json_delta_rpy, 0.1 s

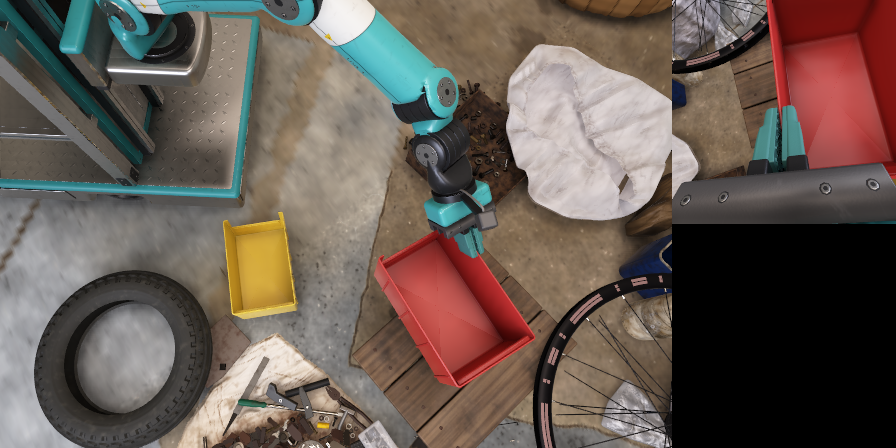R 803 -473 474, 40 -65 -65, -84 -54 3, 3. Camera 579 -689 1229, 0 31 -95, 100 5 1

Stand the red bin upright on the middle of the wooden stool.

{"arm": {"position": {"x": 9.7, "y": -16.2, "z": -7.6}, "rotation": {"roll": -0.2, "pitch": 0.0, "yaw": -0.8}, "grip": 0.00}}
